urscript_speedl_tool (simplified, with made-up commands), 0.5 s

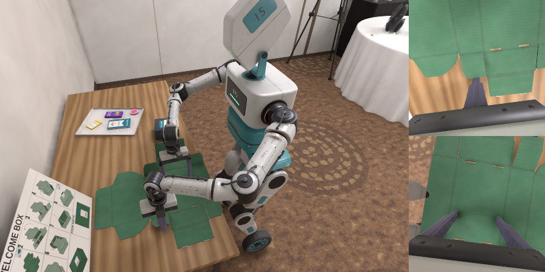R -135 936 774, 6 98 -18, -95 0 -30, 115. L -168 907 502, 1 100 -7, 95 2 31, 0. Base. Camera 953, 0 65 76, 100 0 0

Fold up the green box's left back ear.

right: speedl(in_tool([0.000, 0.000, 0.000, 0.00, 0.00, 0.00]), a=5)
right: rq_move(26)
left: speedl(in_tool([0.072, 0.000, -0.074, -0.01, 0.15, 0.00]), a=5)
left: rq_move(255)
set_base([0.000, -0.001, -0.003])
